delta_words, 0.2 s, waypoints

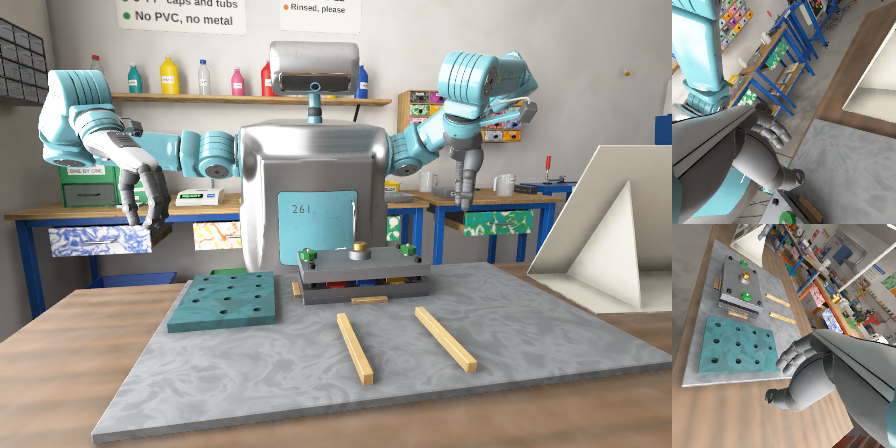R -303 102 559, 0 100 0, 87 0 -50, 34, tips 15 22 124, 23 71 125, 6 71 125. L 237 87 660, -1 100 0, -28 0 -96, 46, tips 15 -16 124, 24 -77 126, 6 -77 125. Base. Camera 1136, 0 19 98, 100 0 0

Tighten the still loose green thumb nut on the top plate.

R right 0t500500500i501501501m500500500 L right 21 down 2 away 4 ccw 9t500500500i500500500m500500500 B500500500
